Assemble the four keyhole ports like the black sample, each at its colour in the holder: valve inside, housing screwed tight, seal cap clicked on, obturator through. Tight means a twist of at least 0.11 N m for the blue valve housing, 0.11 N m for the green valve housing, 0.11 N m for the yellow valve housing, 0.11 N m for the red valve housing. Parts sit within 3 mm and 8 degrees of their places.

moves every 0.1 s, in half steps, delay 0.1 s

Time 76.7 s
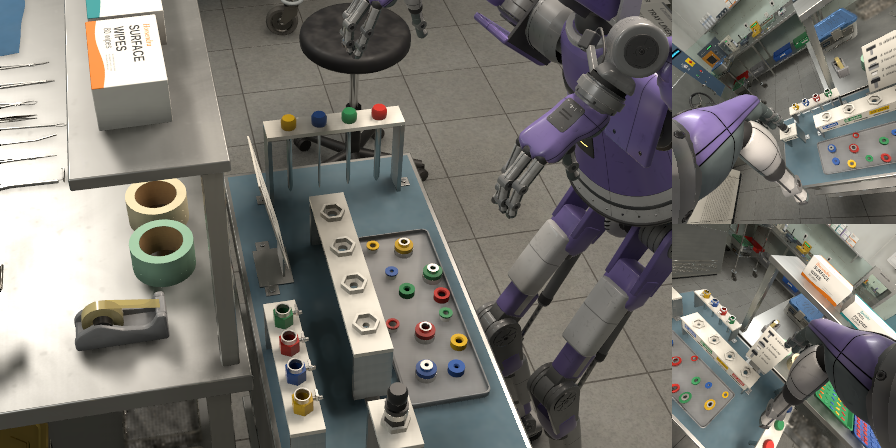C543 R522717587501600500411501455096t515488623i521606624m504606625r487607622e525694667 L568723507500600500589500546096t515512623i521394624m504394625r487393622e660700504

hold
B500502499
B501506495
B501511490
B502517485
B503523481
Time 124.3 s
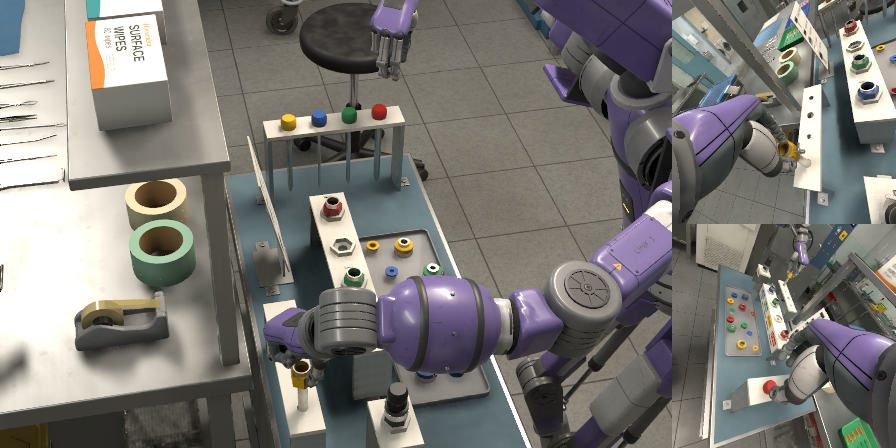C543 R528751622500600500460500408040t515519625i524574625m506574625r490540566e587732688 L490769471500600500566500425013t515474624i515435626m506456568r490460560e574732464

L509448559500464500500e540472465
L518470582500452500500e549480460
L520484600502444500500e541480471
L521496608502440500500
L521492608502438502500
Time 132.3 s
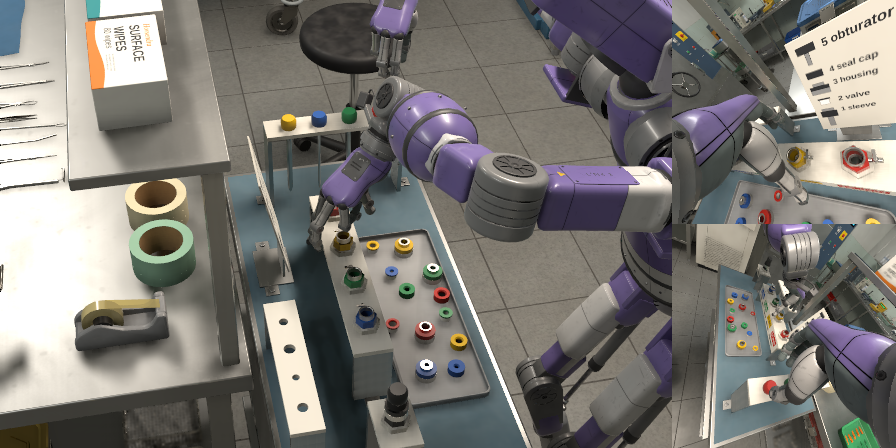C543 R528751622500600500460500408040t515519625i524574625m506574625r490540566e587733688 L505779549500600500575500566096t515512623i524394624m506394625r490460566e556720498

L554496526500536500500t500487501i500513501m500512500e511482478
L577496535500552498500t500487500i500512500m500511500
L581512536500556498500t500488500i500512500m500512500
L571540534502550500500t500487500i500511500m500512500
L551566524502536498500t500486500i500511500m500512500
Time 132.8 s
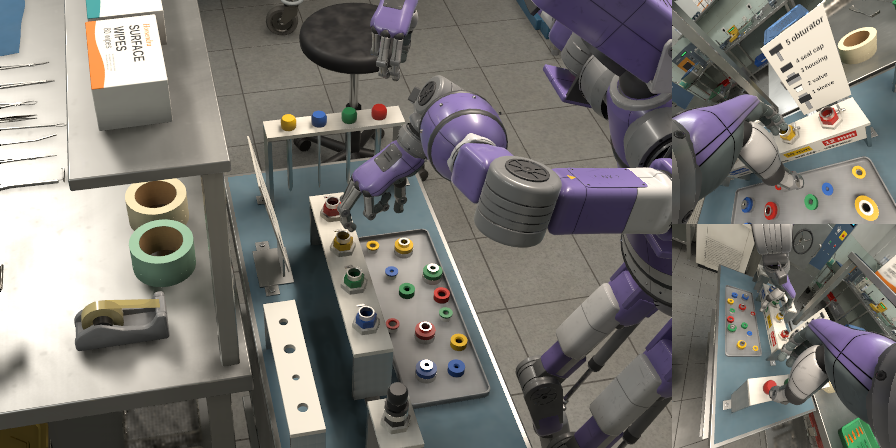C543 R528751622500600500460500408040t515519625i524574625m506574625r490540566e587733688 L521780557500600500595501531064t515493624i524414626m506414626r490460566e559719491

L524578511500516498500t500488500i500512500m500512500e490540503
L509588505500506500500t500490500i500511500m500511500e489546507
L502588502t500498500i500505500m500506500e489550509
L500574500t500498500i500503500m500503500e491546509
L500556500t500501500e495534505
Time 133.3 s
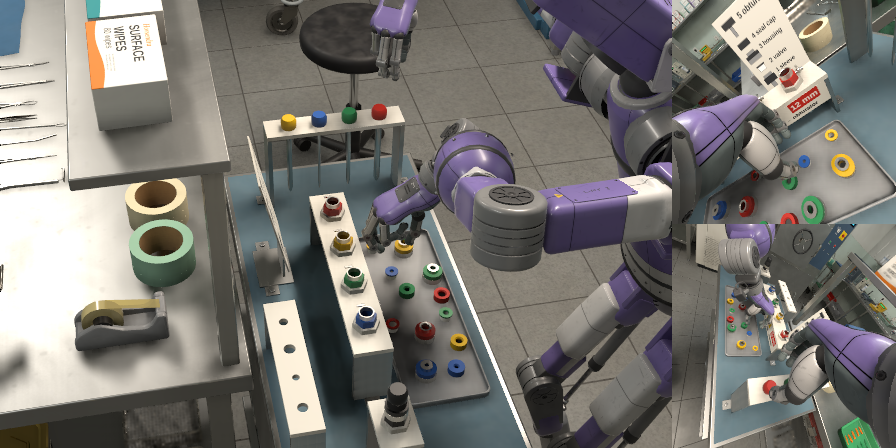C543 R528751622500600500460500408040t515519625i524574625m506574625r490540566e587733688 L526801559500600500598500520036t515479624i524429626m506429626r490460566e556731492

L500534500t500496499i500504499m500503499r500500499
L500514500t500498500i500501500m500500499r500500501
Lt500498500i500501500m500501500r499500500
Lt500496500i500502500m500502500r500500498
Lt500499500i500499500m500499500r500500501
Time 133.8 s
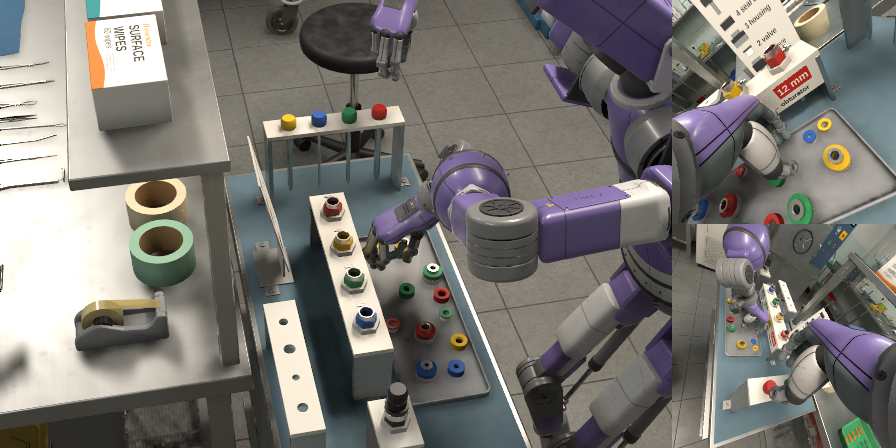C543 R528751622500600500460500408040t515519625i524574625m506574625r490540566e587732688 L526808559500600500598500520032t515477624i524431625m506431625r490460566e556734493

L497498504500490500500i500501500m501500500r500500501
L492498513500470500500t500496499i500503499m500502499r500499500
L485498524500444498500t500499500i500501500m500501500r500499500e480518567
L478498535500418498500t500497500i500501500r500500499e478526595
L480498537500420500500t500501501i500498501m500499501r500501501
